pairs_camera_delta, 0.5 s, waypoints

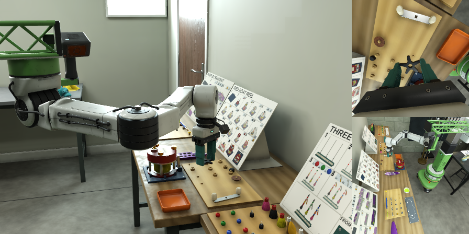R 105 147 1166, 2 96 27, -68 21 -71, 51. Base. Camera 564, -1 -96 -27

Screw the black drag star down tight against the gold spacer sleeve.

position x=-94 y=-56 z=+37 rotation rx=-0.6 ry=-59.3 rz=-16.0 grip=-10 | base forward=+0 left=+0 turn_left=+0.0
